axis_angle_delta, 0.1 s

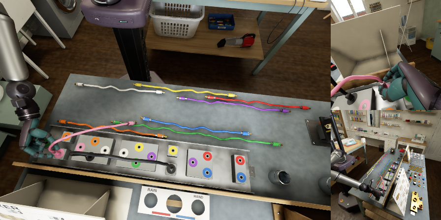R 709 -79 936, 32 69 -65, 91 -42 0, 9, tips 20 30 124, 16 63 125, 7 45 63, -11 43 55, -21 42 50. Base. Camera 748 342 1506, -41 -5 -91, -13 99 1

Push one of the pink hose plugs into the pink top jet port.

position: 0.1 0.1 0.7; rotation: -0.90 0.43 0.00 5.4; gripper: 1.0; thumb: -0.4 -0.1 0.1; index: -0.1 0.1 0.0; middle: 0.0 -0.1 0.6; ring: 0.1 -0.3 0.5; little: 0.0 -0.2 0.5
base: 0.0 0.0 0.0
